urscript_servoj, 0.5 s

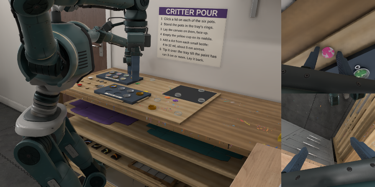R joints -10 129 34 122 -48 85 -135, 325 -261 302, 0 0 -100, 0 100 0, 110. L joints 92 79 -122 38 -64 72 -39, 318 746 24, 0 0 -100, 11 -99 0, 44. Torso joints 411. Base. Camera 300 -1020 500, 5 94 -34, 100 -5 2
servoj([-0.1816, 2.2471, 0.5927, 2.1256, -0.8323, 1.4829, -2.3506]) # right
rq_move(0) # right
servoj([1.5973, 1.3755, -2.1358, 0.6614, -1.1213, 1.2548, -0.6806]) # left
rq_move(153) # left
set_torso([0.411])
set_base([0.000, 0.000, 0.0000])

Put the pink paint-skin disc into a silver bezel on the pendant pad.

servoj([1.5916, 1.3772, -2.1265, 0.6628, -1.1270, 1.2551, -0.6792]) # left
rq_move(188) # left
set_base([0.000, 0.000, 0.0003])
